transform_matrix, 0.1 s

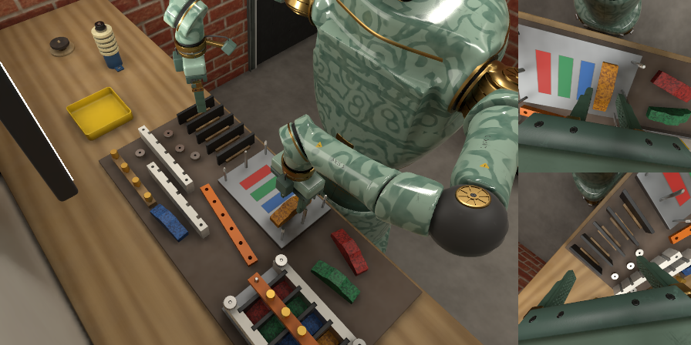R 397 -298 954, 0 0 -100, 51 86 0, 110. L 401 55 879, 0 0 -100, 0 100 0, 42. Base. Camera 737 325 1597, -37 -43 -82, -76 65 1
right matrix: -0.862 0.508 -0.004 0.397 0.508 0.862 0.005 -0.298 0.006 0.002 -1.000 0.954; gripper: 0.110
left matrix: -1.000 0.004 0.001 0.401 0.004 1.000 0.002 0.055 -0.001 0.002 -1.000 0.879; gripper: 0.042
base: 0.000 0.000 0.000

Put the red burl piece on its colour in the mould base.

left matrix: -1.000 0.013 0.001 0.400 0.013 1.000 0.002 0.060 -0.001 0.002 -1.000 0.914
